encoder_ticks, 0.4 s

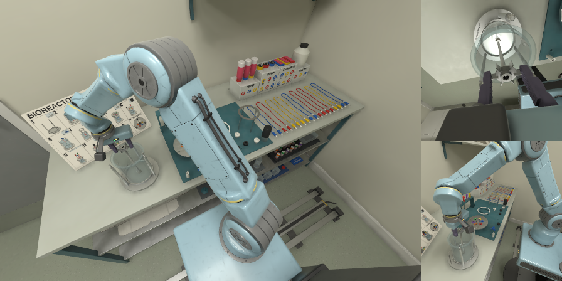R joints -21 33 20 95 -30 63 31, 495 302 206, 0 0 -100, -4 -100 0, 45. Torso joints 529. Base. Camera 8 151 711, 56 -28 -78, -45 -90 0
1806,2426,2273,3133,1704,2760,2405,45,529,0,0,2048

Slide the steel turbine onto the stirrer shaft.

1804,2432,2271,3136,1705,2749,2411,35,528,0,0,2048
